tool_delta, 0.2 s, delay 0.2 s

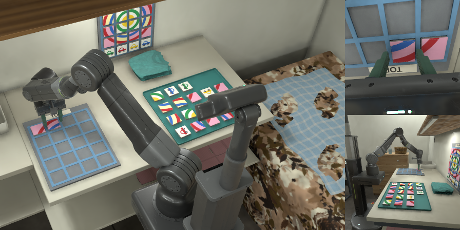R -384 1433 1253, 0 100 0, -88 0 -47, 53. Base. Camera 1473, 5 74 68, 100 -7 0

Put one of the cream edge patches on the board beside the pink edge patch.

R521428462500500500500 B500500500
